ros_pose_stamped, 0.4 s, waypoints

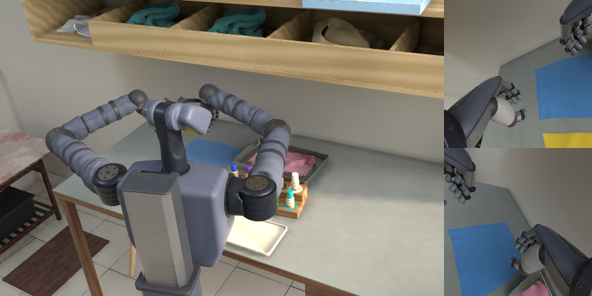R 629 112 170, 2 3 -100, 92 38 3, 20, tips 15 29 124, 21 64 125, 4 64 125, -13 65 122, -28 67 109. L 582 295 170, 4 -3 -100, -99 -11 -3, 20, tips 15 -29 124, 21 -65 126, 4 -64 125, -12 -65 121, -28 -67 109. Base. Camera -1021 -513 1128, 81 28 -52, 27 -96 -10
right_pose: {position: {x: 0.6294, y: 0.1120, z: 0.1699}, orientation: {x: -0.557, y: -0.830, z: -0.020, w: 0.001}}
right_gripper: {position: 0.0201}
right_thumb: {thumb_x: 0.0149, thumb_y: 0.0291, thumb_z: 0.1243}
right_index: {index_x: 0.0207, index_y: 0.0643, index_z: 0.1251}
right_middle: {middle_x: 0.0039, middle_y: 0.0642, middle_z: 0.1251}
right_ring: {ring_x: -0.0126, ring_y: 0.0651, ring_z: 0.1217}
right_little: {little_x: -0.0278, little_y: 0.0671, little_z: 0.1089}
left_pose: {position: {x: 0.5821, y: 0.2952, z: 0.1700}, orientation: {x: -0.744, y: 0.667, z: -0.023, w: 0.003}}
left_gripper: {position: 0.0204}
left_thumb: {thumb_x: 0.0153, thumb_y: -0.0291, thumb_z: 0.1242}
left_index: {index_x: 0.0208, index_y: -0.0647, index_z: 0.1256}
left_middle: {middle_x: 0.0040, middle_y: -0.0644, middle_z: 0.1254}
left_ring: {ring_x: -0.0124, ring_y: -0.0649, ring_z: 0.1215}
left_little: {little_x: -0.0276, little_y: -0.0667, little_z: 0.1089}
base: {forward: 0.0000, left: 0.0000, turn_left: 0.000}

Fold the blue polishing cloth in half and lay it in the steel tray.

right_pose: {position: {x: 0.6293, y: 0.1120, z: 0.1701}, orientation: {x: -0.557, y: -0.830, z: -0.020, w: 0.001}}
right_gripper: {position: 0.0202}
right_thumb: {thumb_x: 0.0149, thumb_y: 0.0292, thumb_z: 0.1243}
right_index: {index_x: 0.0208, index_y: 0.0652, index_z: 0.1249}
right_ring: {ring_x: -0.0126, ring_y: 0.0652, ring_z: 0.1217}
right_little: {little_x: -0.0276, little_y: 0.0672, little_z: 0.1091}
left_pose: {position: {x: 0.5817, y: 0.2956, z: 0.1698}, orientation: {x: -0.744, y: 0.667, z: -0.023, w: 0.003}}
left_gripper: {position: 0.0348}
left_thumb: {thumb_x: 0.0143, thumb_y: -0.0181, thumb_z: 0.1262}
left_index: {index_x: 0.0218, index_y: -0.0777, index_z: 0.1276}
left_middle: {middle_x: 0.0040, middle_y: -0.0724, middle_z: 0.1264}
left_ring: {ring_x: -0.0124, ring_y: -0.0589, ring_z: 0.1185}
left_little: {little_x: -0.0266, little_y: -0.0648, little_z: 0.1089}
